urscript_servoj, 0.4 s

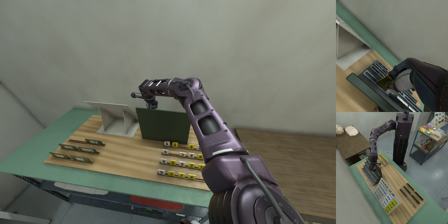R joints 101 33 -125 54 97 -63 65, 633 -290 231, -21 20 -96, 70 -65 -29, 0, tips 12 32 105, 20 45 105, 5 44 106, -8 36 47, -18 35 43. Torso joints 789. Base. Camera 121 -54 682, 63 -46 -63, -59 -81 0
servoj([1.7624, 0.5687, -2.1829, 0.9440, 1.6864, -1.1002, 1.1323])
rq_move(255)
set_thumb([0.012, 0.032, 0.105])
set_index([0.020, 0.045, 0.105])
set_middle([0.005, 0.044, 0.106])
set_ring([-0.008, 0.036, 0.047])
set_little([-0.018, 0.035, 0.043])
set_torso([0.789])
set_base([0.000, 0.000, 0.0000])

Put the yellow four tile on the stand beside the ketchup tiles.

servoj([1.7732, 0.5830, -2.1927, 1.0088, 1.6632, -1.0914, 1.1848])
set_thumb([0.012, 0.043, 0.102])
set_index([0.019, 0.041, 0.103])
set_middle([0.004, 0.038, 0.102])
set_ring([-0.008, 0.035, 0.048])
set_base([0.000, 0.000, -0.0004])
